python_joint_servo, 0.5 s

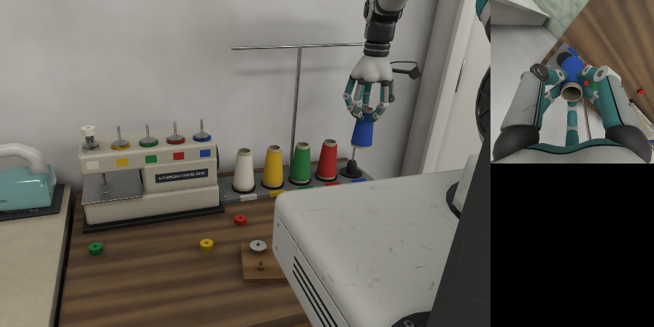R joints 20 52 68 0 60 -102, 691 -234 201, -1 0 -100, 15 99 0, 33, tips 0 -25 146, 24 -7 146, 14 20 146, -14 20 146, -24 -8 146. Torso joints 748. Base. Camera -156 340 524, 86 -26 -44, -28 -96 2
arm.servo_j([0.357, 0.909, 1.182, 0.002, 1.056, -1.779])
arm.gripper.move(0.033)
arm.move_thumb(0.000, -0.025, 0.146)
arm.move_index(0.024, -0.007, 0.146)
arm.move_middle(0.014, 0.020, 0.146)
arm.move_ring(-0.014, 0.020, 0.146)
arm.move_little(-0.024, -0.008, 0.146)
torso.move(0.748)
base.move(0.000, 0.000, 0.000)

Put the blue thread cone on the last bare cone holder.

arm.servo_j([0.346, 1.007, 1.020, 0.000, 1.113, -1.766])
arm.gripper.move(0.018)
arm.move_thumb(0.000, -0.010, 0.138)
arm.move_index(0.002, 0.001, 0.134)
arm.move_middle(0.000, 0.001, 0.133)
arm.move_ring(-0.002, 0.004, 0.136)
arm.move_little(-0.002, -0.001, 0.134)
